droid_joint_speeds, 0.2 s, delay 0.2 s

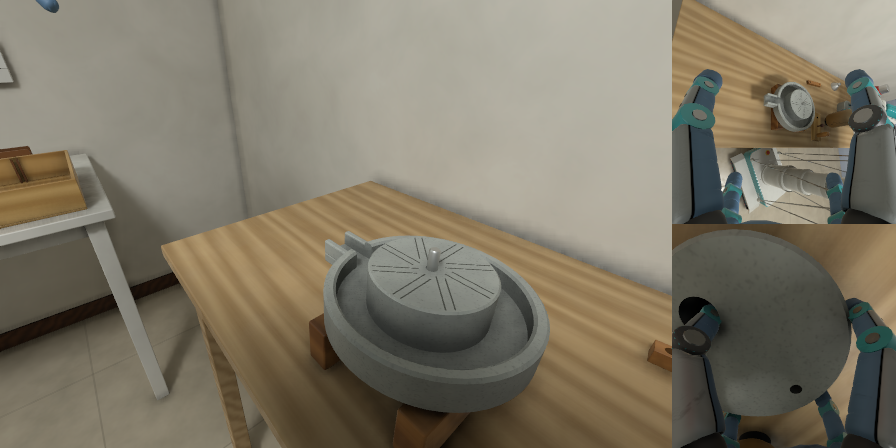R joints 19 90 -54 116 73 -57 -111, 294 -471 51, 0 1 -100, -84 54 0, 101, tips 0 -66 123, 68 0 123, 0 49 123, -71 0 123. L joints 13 82 24 86 -56 91 -43, 411 493 454, 44 -69 -58, 36 -45 82, 126, tips 0 73 123, 73 0 123, 0 -73 123, -73 0 123. Torso joints 521. Base. Head 28 28. Camera 157 43 344, 78 41 -47, 47 -88 0

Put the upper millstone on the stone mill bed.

[0.00, 0.00, 0.00, 0.00, 0.00, 0.00, 0.00, 0.25, 0.000, 0.000, 0.000, 0.000, 0.000, 0.000, 0.000, -0.014, 0.000, 0.000, 0.000, 0.000, 0.00, 0.00, 0.00, 0.00, 0.00, 0.00, 0.00, 0.00, 0.000, 0.000, 0.000, 0.000, 0.000, 0.000, 0.000, 0.000, 0.000, 0.000, 0.000, 0.000, 0.000, 0.000, 0.000, 0.00, 0.00, 0.00]
